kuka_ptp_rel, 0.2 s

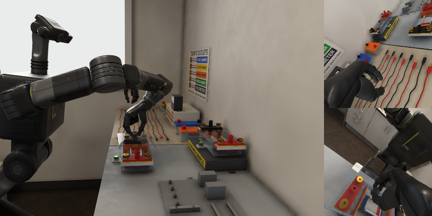R joints 117 21 -113 81 141 -102 -127, 426 -112 152, 0 -1 -100, -100 -2 0, 14, tips 15 33 123, 25 62 125, 6 62 125, -10 43 56, -22 42 51. L joints 134 94 -109 109 103 -73 -14, 409 427 193, 0 0 -100, -86 50 0, 16, tips 15 -31 125, 24 -62 126, 6 -62 125, -10 -41 66, -21 -39 59. Torso joints 221. Base. Camera 405 -1056 442, 13 97 -19, 99 -13 3

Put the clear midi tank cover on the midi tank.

R: PTP_REL {A1 -1.24, A2 -5.88, A3 0.42, A4 -4.36, A5 1.37, A6 1.25, A7 1.38}
R: GRIP(0.0)
L: PTP_REL {A1 0.19, A2 -0.05, A3 0.24, A4 0.06, A5 0.04, A6 -0.28, A7 0.17}
L: GRIP(15.5)
SET_torso({t1 -1.4})
